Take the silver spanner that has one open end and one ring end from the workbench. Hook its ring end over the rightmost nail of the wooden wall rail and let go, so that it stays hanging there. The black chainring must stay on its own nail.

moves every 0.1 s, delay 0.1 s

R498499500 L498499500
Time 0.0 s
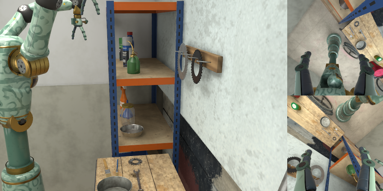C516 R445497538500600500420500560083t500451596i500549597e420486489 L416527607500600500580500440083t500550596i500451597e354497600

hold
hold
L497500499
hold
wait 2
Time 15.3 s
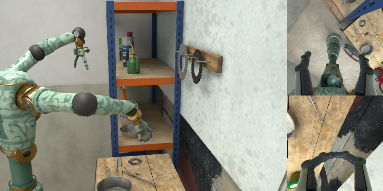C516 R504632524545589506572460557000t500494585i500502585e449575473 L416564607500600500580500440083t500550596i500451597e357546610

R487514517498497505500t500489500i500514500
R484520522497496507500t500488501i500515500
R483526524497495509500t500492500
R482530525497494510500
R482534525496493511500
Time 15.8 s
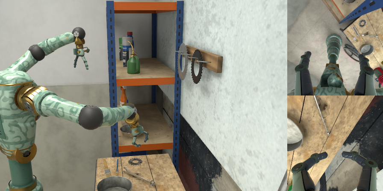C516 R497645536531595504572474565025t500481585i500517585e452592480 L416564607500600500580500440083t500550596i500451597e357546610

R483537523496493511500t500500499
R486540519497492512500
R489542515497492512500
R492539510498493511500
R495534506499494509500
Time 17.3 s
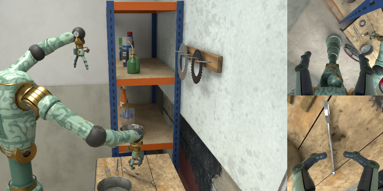C516 R491680545500600500563500578026t500481584i500518585e451616500 L416564607500600500580500440083t500550596i500451597e357546610

R502516495500502500500
R500515497
R499512499500501500500
R499508500
R500503501
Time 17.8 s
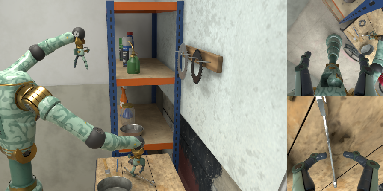C516 R492687544500600500565500576026t500481584i500518585e449619503 L416564607500600500580500440083t500550596i500451597e357546610

R501500503
R502499504
R502499504
R502498504
R501498504
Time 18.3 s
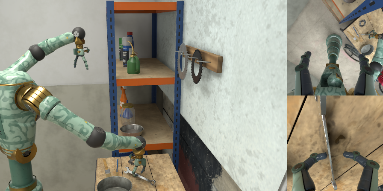C516 R494688546500600500565500576026t500481584i500518585e449620507 L416564607500600500580500440083t500550596i500451597e357546610

R500499502
hold
hold
hold
R496500499500499499500
R495502499500498499500
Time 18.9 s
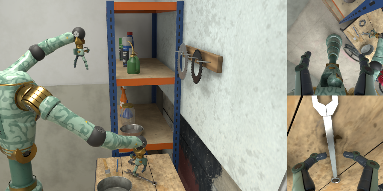C516 R494688547500600500564500576026t500481584i500518585e449620509 L416564607500600500580500440083t500550596i500451597e357546610

R496503499
R497502499500499500500
R498501499
hold
hold
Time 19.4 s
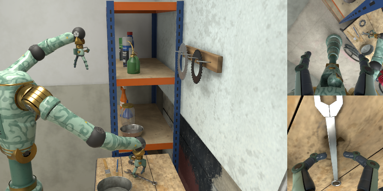C516 R493690546500600500563500578026t500481584i500518585e449621509 L416564607500600500580500440083t500550596i500451597e357546610

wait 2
R498500500
R498502500
R498502499
R498502499
R498502499
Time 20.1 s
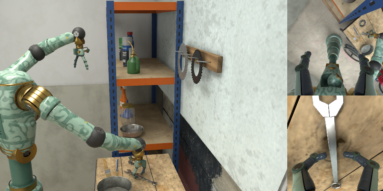C516 R493691546500600500563500578026t500481584i500518585e448621510 L416564607500600500580500440083t500550596i500451597e357546610

R498502500
R498502500
R498499500t500500501
hold
Ri500500501
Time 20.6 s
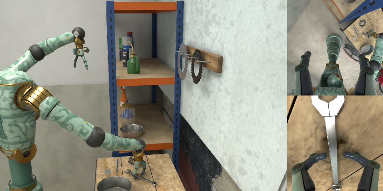C516 R493692546500600500563500578026t500481584i500518584e448621510 L416564607500600500580500440083t500550596i500451597e357546610

R498499499
Rt500500501i500501501
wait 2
R498498500i500501501
R498496500t500503501i500497501
Rt500505500i500495500
Ri500494500
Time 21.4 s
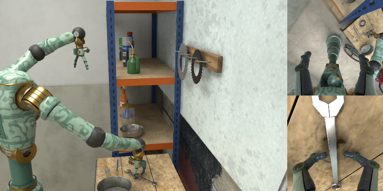C516 R493691546500600500563500578025t500482585i500518585e448621510 L416564607500600500580500440083t500550596i500451597e357546610

Rt500503499i500494499
Rt500502500i500495500
Rt500502500i500495500
Rt500498500i500495500
Ri500495500
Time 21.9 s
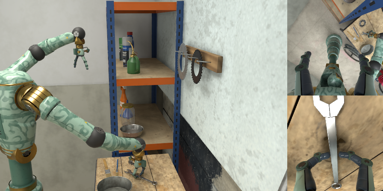C516 R493691546500600500563500578012t500487585i500510585e448621509 L416564607500600500580500440083t500550596i500451597e357546610

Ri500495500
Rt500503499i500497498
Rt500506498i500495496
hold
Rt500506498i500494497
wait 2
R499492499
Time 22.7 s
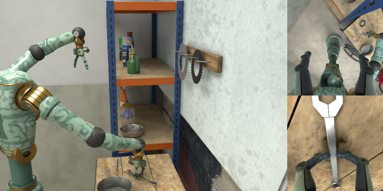C516 R493691546500600500563500578008t500487585i500506585e448621509 L416564607500600500580500440083t500550596i500451597e357546610

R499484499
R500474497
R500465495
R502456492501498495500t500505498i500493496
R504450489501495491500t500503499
